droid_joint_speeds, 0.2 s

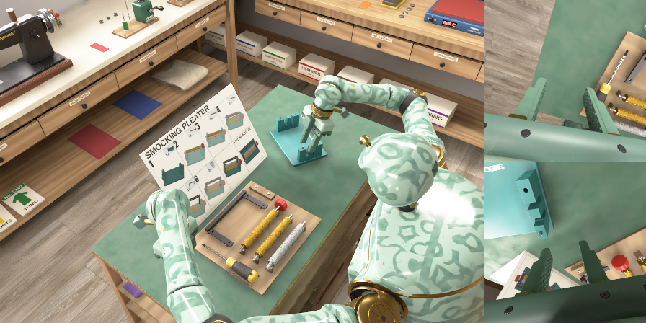R joints 76 75 -49 119 -121 110 -49, 454 -326 124, 18 23 -96, -83 56 -2, 38. L joints 124 45 -99 90 146 -119 85, 542 259 184, 0 0 -100, 0 -100 0, 52. Torso joints 249. Base. Camera 107 659 1097, 37 -60 -71, -87 -49 -4

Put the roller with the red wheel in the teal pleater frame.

[0.39, -0.85, -0.36, 0.16, -0.59, 0.57, 0.30, 0.66, 0.00, 0.00, 0.00, 0.01, 0.00, 0.00, 0.01, 0.53, 0.000, 0.000, 0.000, 0.00]
